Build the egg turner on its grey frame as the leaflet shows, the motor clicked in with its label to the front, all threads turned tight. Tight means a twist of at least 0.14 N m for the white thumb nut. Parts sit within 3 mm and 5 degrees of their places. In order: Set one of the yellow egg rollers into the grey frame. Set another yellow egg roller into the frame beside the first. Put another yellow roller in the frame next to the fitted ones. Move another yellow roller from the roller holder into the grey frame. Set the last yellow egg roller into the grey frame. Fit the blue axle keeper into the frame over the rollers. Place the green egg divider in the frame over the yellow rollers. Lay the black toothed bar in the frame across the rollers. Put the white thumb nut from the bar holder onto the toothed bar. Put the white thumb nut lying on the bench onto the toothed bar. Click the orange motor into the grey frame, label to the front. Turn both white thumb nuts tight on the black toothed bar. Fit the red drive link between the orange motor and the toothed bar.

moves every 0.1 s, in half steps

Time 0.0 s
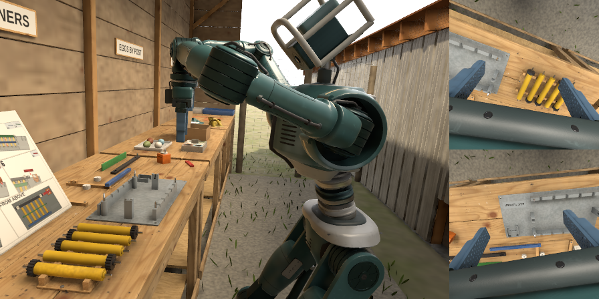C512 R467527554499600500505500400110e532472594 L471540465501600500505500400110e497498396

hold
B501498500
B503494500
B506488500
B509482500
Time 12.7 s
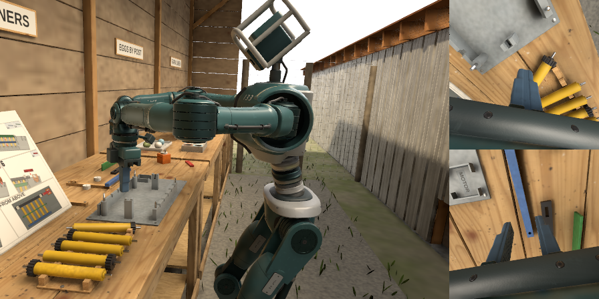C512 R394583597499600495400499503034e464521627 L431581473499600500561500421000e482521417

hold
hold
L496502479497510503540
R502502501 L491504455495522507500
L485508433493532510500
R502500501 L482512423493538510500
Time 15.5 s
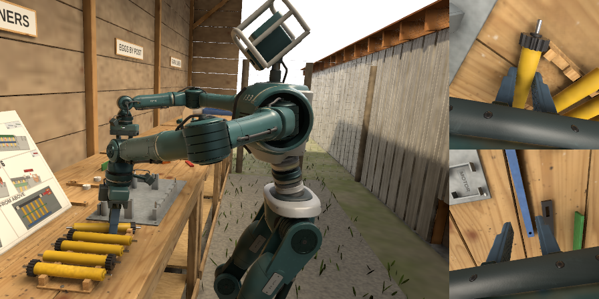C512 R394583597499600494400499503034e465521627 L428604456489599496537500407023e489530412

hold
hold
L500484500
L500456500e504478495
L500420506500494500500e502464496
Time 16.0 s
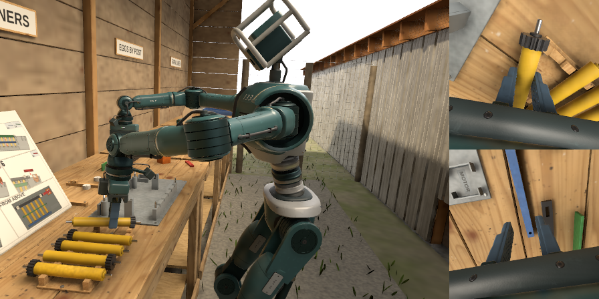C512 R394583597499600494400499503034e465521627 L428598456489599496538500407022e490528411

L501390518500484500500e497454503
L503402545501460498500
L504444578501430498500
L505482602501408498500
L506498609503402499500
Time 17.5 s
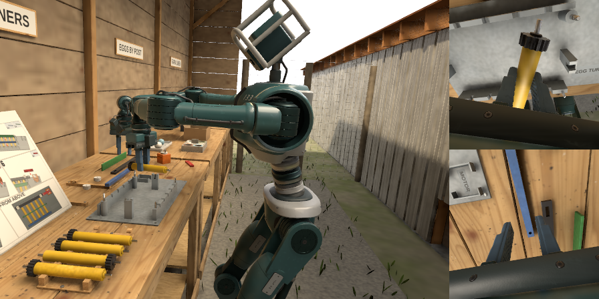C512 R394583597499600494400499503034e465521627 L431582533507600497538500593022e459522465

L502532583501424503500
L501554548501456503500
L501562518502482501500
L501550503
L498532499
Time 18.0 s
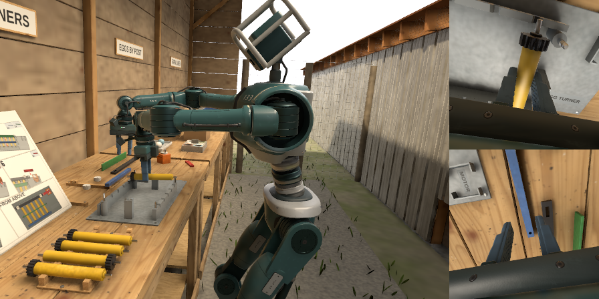C512 R394583597499600494400499503034e465521627 L432595543507600500509500600022e459529475

R500500500
L500502500
hold
hold
L496504498
L494512498499500502500
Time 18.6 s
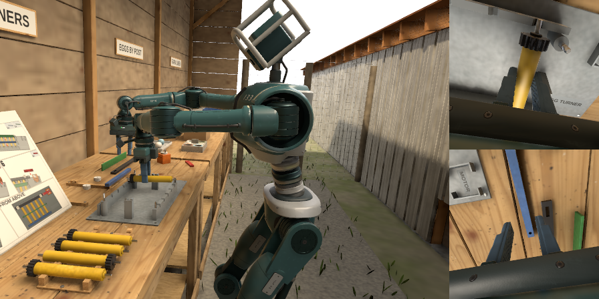C512 R394583597499600494400499503034e465521627 L431596542507600499509500600022e459530475

L494516500
L496516500
L496514500
L496516500501500503500
L498514499501500507500
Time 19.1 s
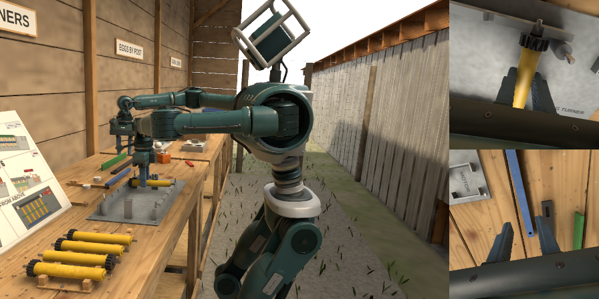C512 R394583597499600494400499503034e465521627 L430600543505600500509500600022e459532476

L500512500500500511500
L500506500
hold
hold
L500502500500500500518
hold
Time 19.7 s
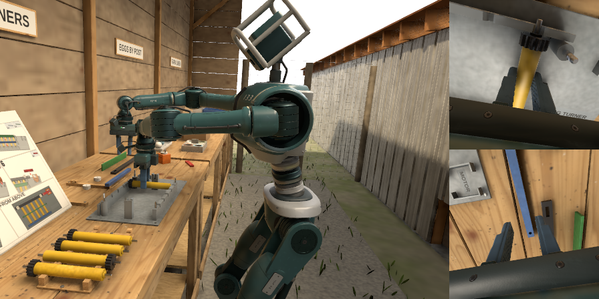C512 R394583597499600494400499503034e465521627 L430601542500600499509501600024e459532475

hold
hold
L500494500
L500472500
L500442496
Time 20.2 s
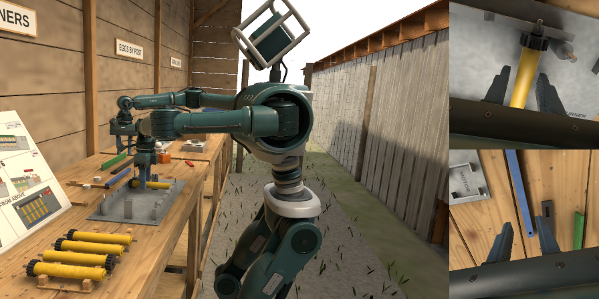C512 R394583597499600494400499503034e465521627 L430599542500600499509501600040e459531475

L499416478
L497408451
L492436410
L489476378
L488498363
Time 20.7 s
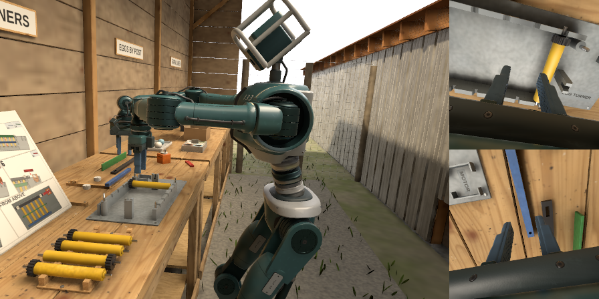C512 R394583597499600494400499503034e465521627 L428582525500600500509500600040e460522457

L488502363
L488500363
L488500363
L487500362
L487500362
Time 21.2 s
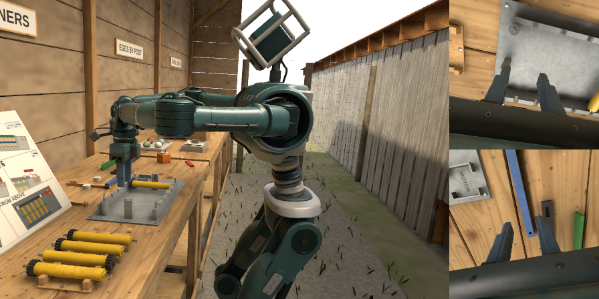C512 R394583597499600494400499503034e465521627 L425582488500600500509500600040e472522430

L488500365e556498428
L488500363e558496435
L488502365e556498445
L487504366e549500456
L489520382
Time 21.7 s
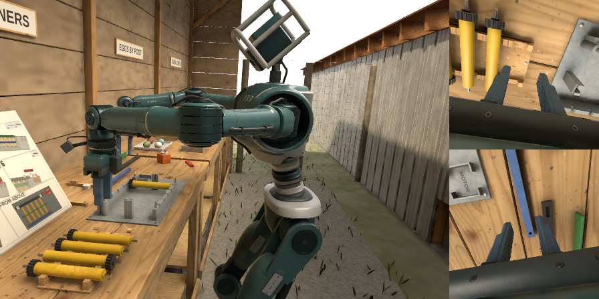C512 R394583597499600494400499503034e465522627 L422583452501600500509500600040e487522414

L492536410
L496548448
L499544482
L500528500500500500500
hold
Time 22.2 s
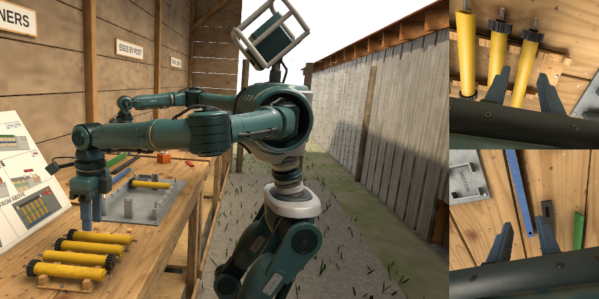C512 R394583597499600494400499503034e465521627 L421593439501600500509500600040e490526411

hold
hold
L499512502
L499526502500498500500
L499536502
L497538501500498500500
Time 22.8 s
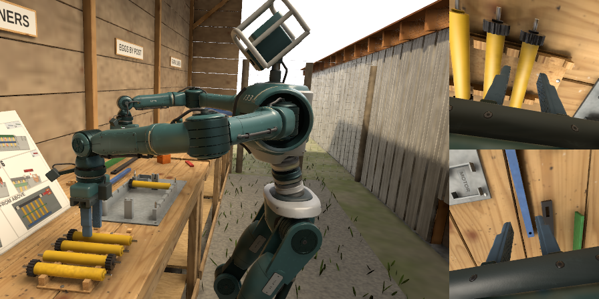C512 R394583597499600494400499503034e465521627 L421597440501600500508500600040e489528412

L498532499499498502500
L500524500
L500512500
hold
hold
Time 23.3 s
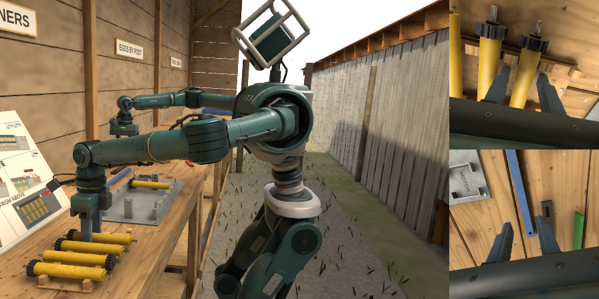C512 R394583597499600494400499503034e465521627 L421603440500600499507501600040e489530412

L500500500500500500460
hold
hold
hold
hold
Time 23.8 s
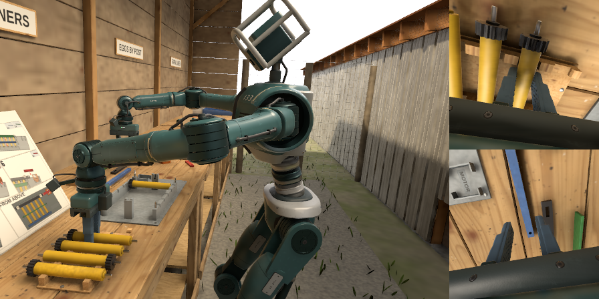C512 R394583597499600494400499503034e465521627 L421603440500600499507501600022e489530412

hold
L500494500
L500470500
L501440503
L502408516
L505394535
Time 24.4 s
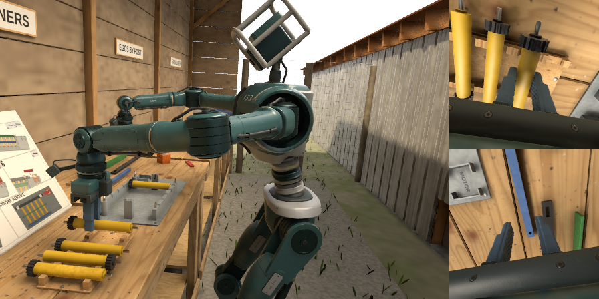C512 R394583597499600494400499503034e465521627 L421591441500600500507500600022e490526411

L507424577501500498500e477468519
L512470616500500496500e459480535
L514496636
L513500638499502497500
L514500636502502496500
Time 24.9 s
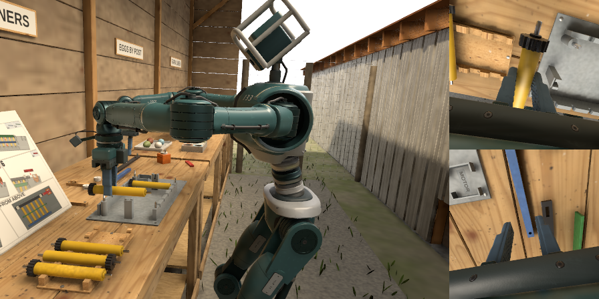C512 R394583597499600494400499503034e464521627 L424581470502600499508501600022e479521421

L514502636
L514502636501500498500
L513500638501500498500
L513500638501500498500e452494597
L514502636501502498500
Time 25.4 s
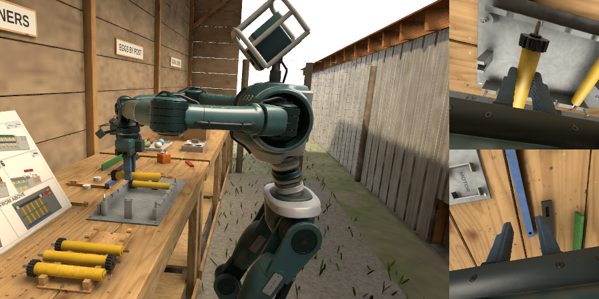C512 R394583597499600494400499503034e465521627 L427581507505600499508500600022e465521443

L514510627501502498500
L511522613501500498500
L507544570501500498500
L502560531
L500556506
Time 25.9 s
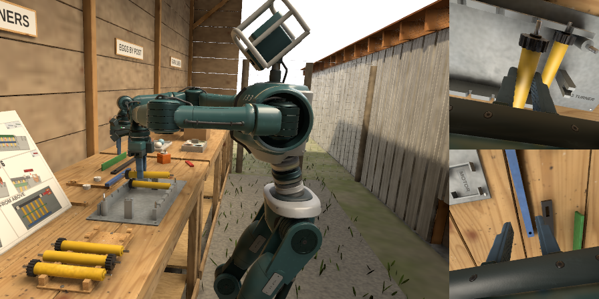C512 R394583597499600494400499503034e465521627 L430590530506600499509500600022e459526463

L498540499
L501522498
hold
hold
hold
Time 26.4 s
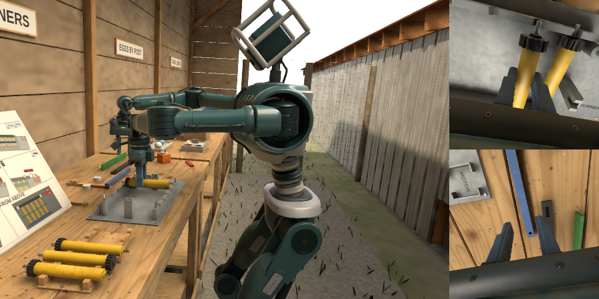C512 R394583597499600494400499503034e465521627 L430595530506600499509500600022e459529464

L496504500
L492510499
L494516500
L496516500
L496516500499500502500
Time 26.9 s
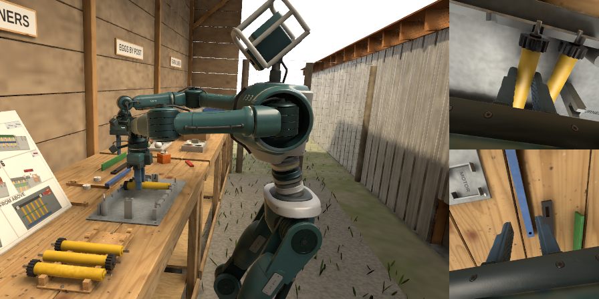C512 R394583597499600494400499503034e465521627 L429599530506600499509500600022e459530464

L496514500500500504500
L497514501501498507500
L498512499502498510500
L498508499501500507500
hold
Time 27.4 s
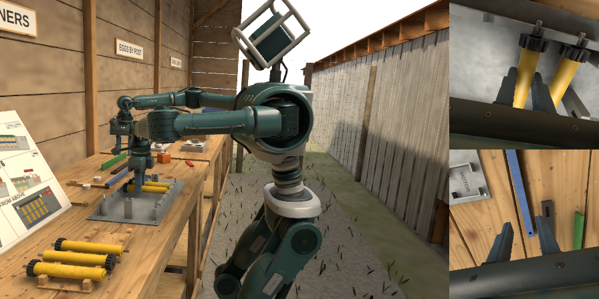C512 R394583597499600494400499503034e465521627 L428601530500600500509500600022e460531463

L500502500
hold
L500502500500500500518
hold
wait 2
L500496500
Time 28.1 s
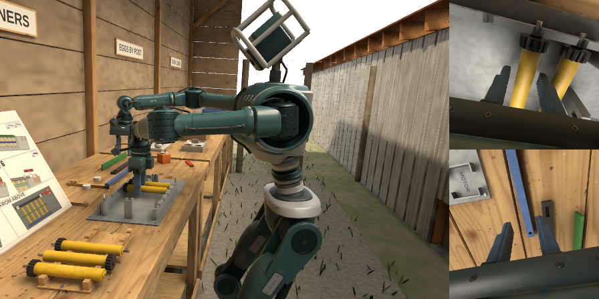C512 R394583597499600494400499503034e465521627 L428601530500600500509500600040e460531463

L500472500
L500442496
L499414478
L497406451
L494438411
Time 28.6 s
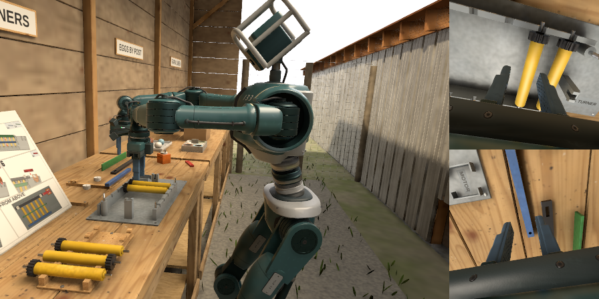C512 R394583597499600494400499503034e465521627 L428585525500600500509500600040e460523457

L490476379
L488498365
L488502363
L490502365498500499500
L488500363e555496417
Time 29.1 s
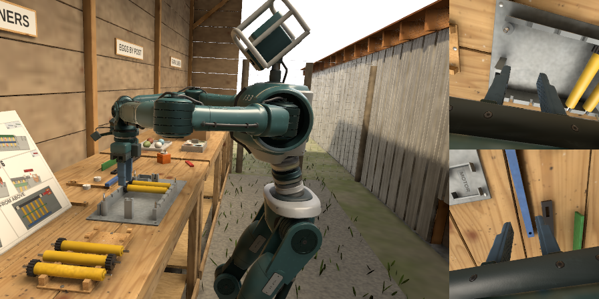C512 R394583597499600494400499503034e465521627 L425582491500600500509500600040e471522431

L488500363e554492427
L488500363
L488500365
L488500365
L488502363
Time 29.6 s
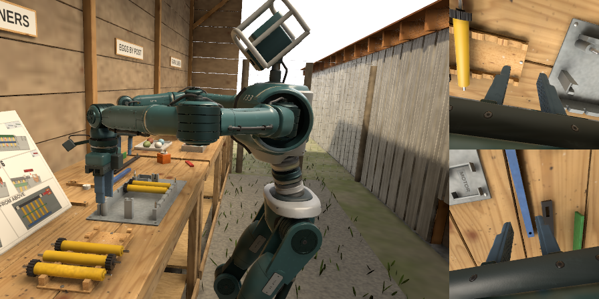C512 R394583597499600494400499503034e465521627 L422582454500600500509500600040e486522414

L489504367
L490520385
L491538409
L496548448
L499544482
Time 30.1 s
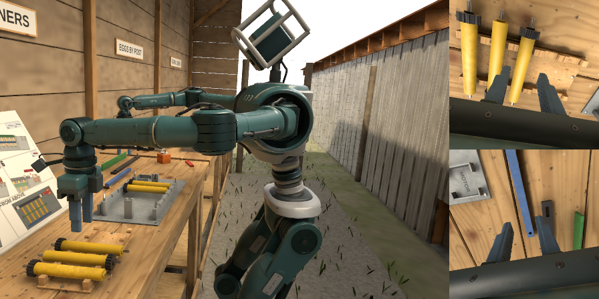C512 R394583597499600494400499503034e465521627 L420589428501600500508500600040e492525409

L500526500
L499510502
hold
hold
L500512500
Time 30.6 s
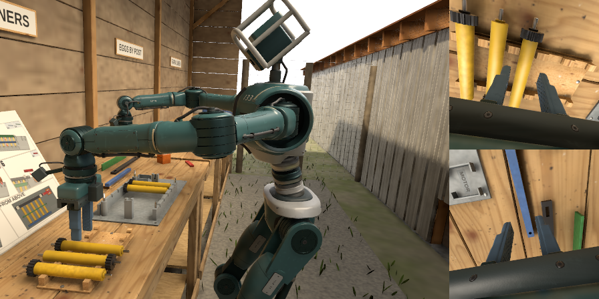C512 R394583597499600494400499503034e465521627 L420593427500600500509500600040e492526409

L498524499
L498536499501502498500
L499538502
L501534503
L501524498e499502502
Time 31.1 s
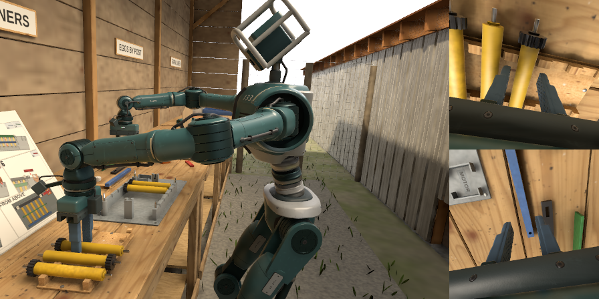C512 R394583597499600494400499503034e465521627 L420600428501600500510500600040e491529410

hold
L500504500
hold
hold
L500498500500500500460
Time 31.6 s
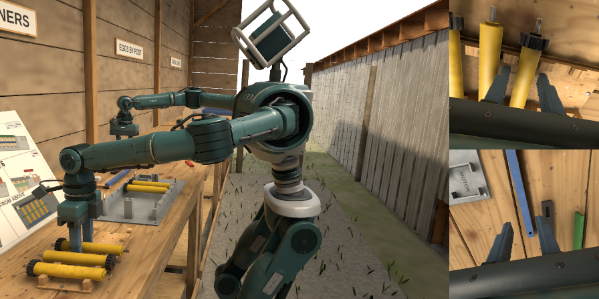C512 R394583597499600494400499503034e464521627 L420603427501600500509500600040e491529411

hold
hold
hold
hold
hold
L500496500
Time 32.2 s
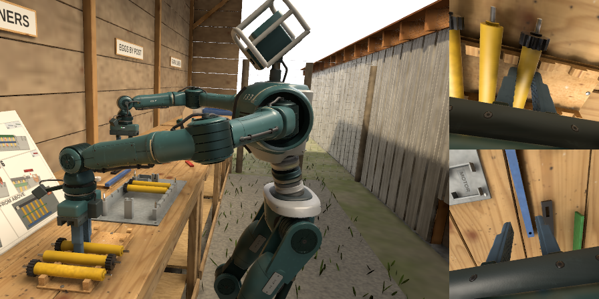C512 R394583597499600494400499503034e464521627 L420603427501600500509500600022e491529411

L500472500
L499440502
L501408513
L505394535
L509424577
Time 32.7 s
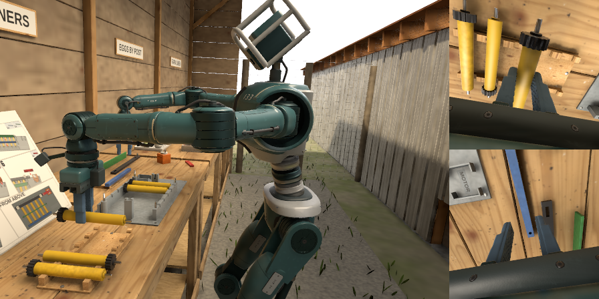C512 R394583597499600494400499503034e464521627 L420583432500600500509500600022e492523410

L512470616499500497500
L515496634500500496500e457492534
L513500638500500496500e452488543
L513500638
L515500639501500498500
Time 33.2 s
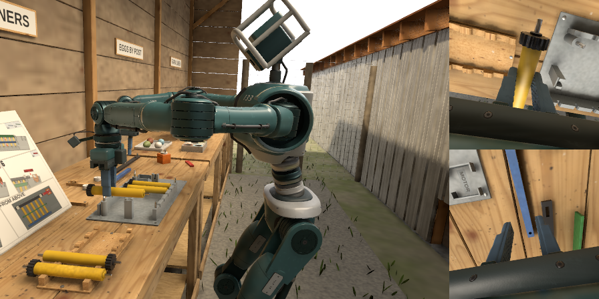C512 R394583597499600494400499503034e465521627 L424581468503600499509501600022e481520419

L515500639502500496500
L516500637
L516502637502500496500
L514504636
L511510628499500497500
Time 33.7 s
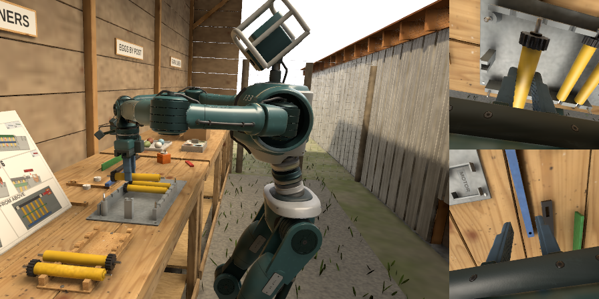C512 R394583597499600494400499503034e465521627 L428582505506600499509500600022e467521439

L511522613
L507544570
L505560530
L500554504
L500540500
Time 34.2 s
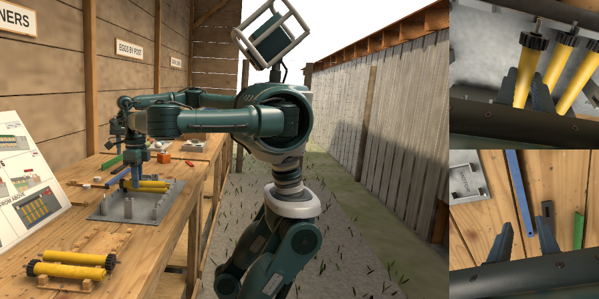C512 R394583597499600494400499503034e465521627 L429593518507600499509500600022e461527453

L500520500
L500508500
hold
hold
L496506498
L494512500500498500500
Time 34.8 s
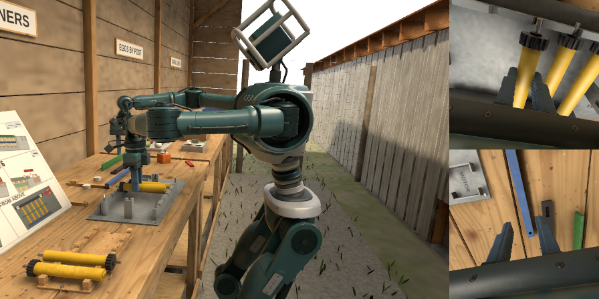C512 R394583597499600494400499503034e465521627 L429596518506600499509500600022e461529453

L494514500
L496514500
L496516500
L496516500501500503500
L498514499501500507500
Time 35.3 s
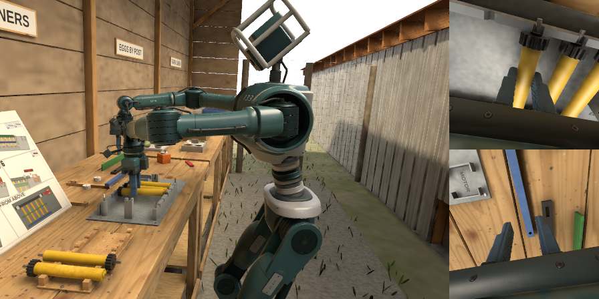C512 R394583597499600494400499503034e465521627 L428600518506600499509500600022e461531454

L498510499501500509500e501492492
L501508498500500506500e502494494
Le501498498
L500504500
hold
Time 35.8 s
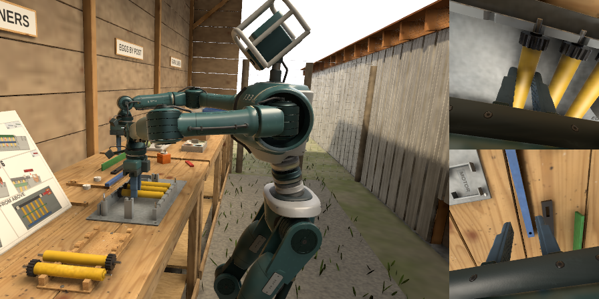C512 R395583597499600494400499503034e464522627 L428601518501600500509500600022e462530453

L500504500500500500518
hold
hold
hold
L500494500
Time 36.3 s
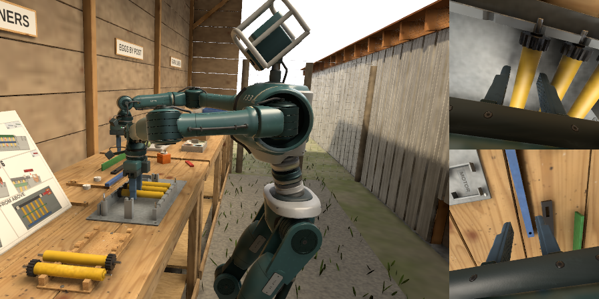C512 R394583597499600494400499503034e465521627 L428602518501600499509500600040e462530453

L500470500
L500442496
L501416477
L501408451
L500436413
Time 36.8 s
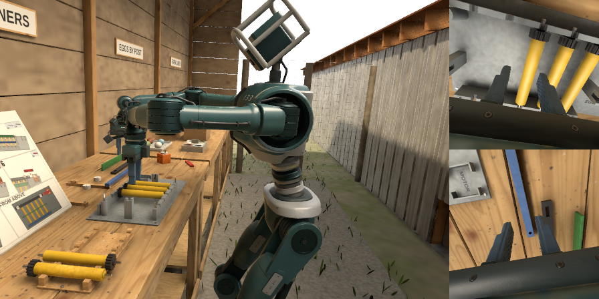C512 R394583597499600494400499503034e465521627 L428585513501600500509500600040e463522447

L501476379
L502498362
L501502364
L499500363
L499502363
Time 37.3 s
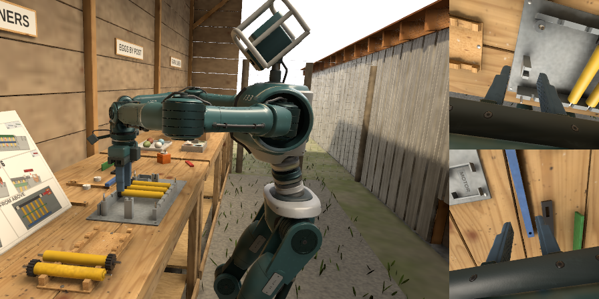C512 R394583597499600494400499503034e465521627 L428582478501600500509500600040e478521422

L499500363e567500433
L501500364e565496443
L501500364e561496452
L500502366
L499500363
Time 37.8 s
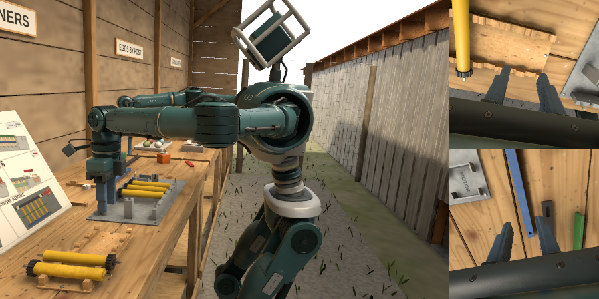C512 R394583597499600494400499503034e465521627 L428583441501600500509500600040e495521408

L500502367
L501520383
L501540409
L499548450
L499544482
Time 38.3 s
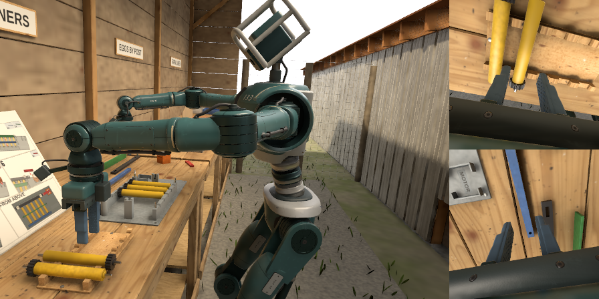C512 R394583597499600494400499503034e465521627 L429589415501600500509500600040e502524404

L500528500
hold
L500500500
hold
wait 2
L499512502
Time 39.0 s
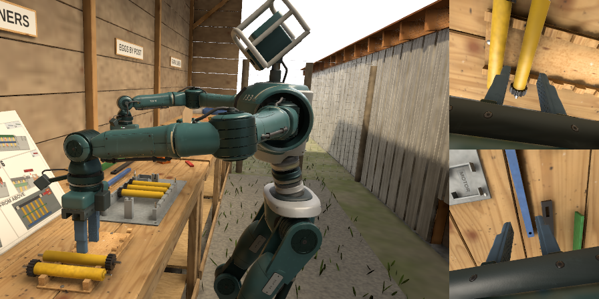C512 R394583597499600494400499503034e465521627 L429593414501600499509501600040e502525404

L499526502502500501500
L500536500
L498538499
L498534499
L498524499499500502500
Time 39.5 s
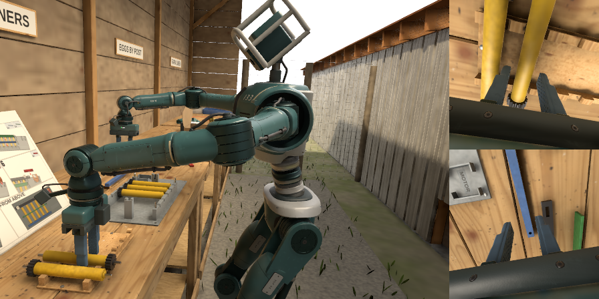C512 R394583597499600494400499503034e465521627 L429601415501600500509500600040e500528404

L500512500
hold
hold
L499500502500500500460
hold
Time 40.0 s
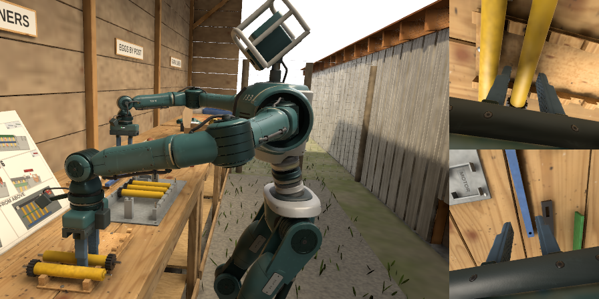C512 R394583597499600494400499503034e465521627 L428603415500600500509500600033e501529404

L500500500
hold
hold
hold
L500496500
L500472500
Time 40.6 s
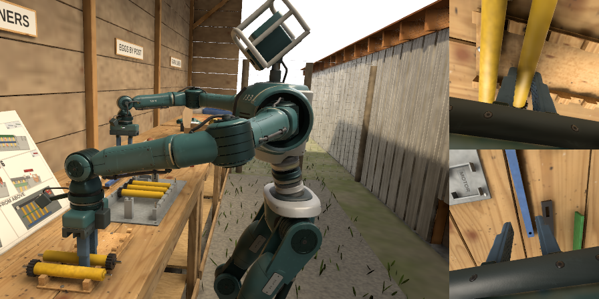C512 R394583597499600494400499503034e465521627 L429602415500600500509500600022e501529404

L499442502500502500500
L500410511500510500500e507468494
L501396524500524500500e505464498
L500422552500552500500e497472503
L500464578500578500500
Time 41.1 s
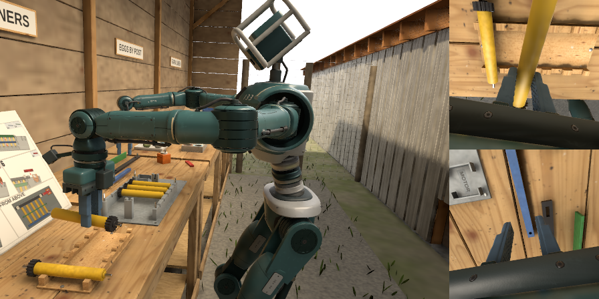C512 R394583597499600494400499503034e464521627 L428581423500600500536500593022e502522404

L498492592500590500500
L498498592502590501500
L500502593502592501500
L500500593502592501500
L500500593502592501500
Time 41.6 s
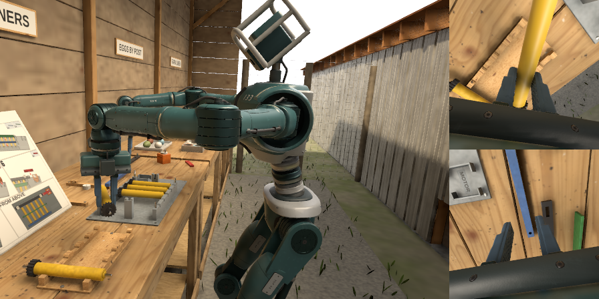C512 R394583597499600494400499503034e464521627 L428581447500600501594500535022e494522408

L499500591502592501500e462492528
L499500591503590499500
L499500591503592499500
L500500593503592499500
L501500591503592499500
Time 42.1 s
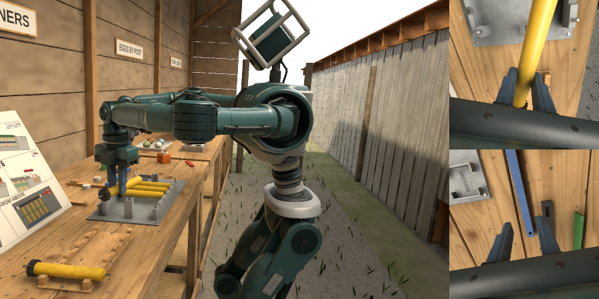C512 R394583597499600494400499503034e465521627 L428581472502600503588499453022e482521417

L501500591503592499500
L499500591503590499500
L499500591503590499500
L501502590501590498500e458496565
L500512587501588498500
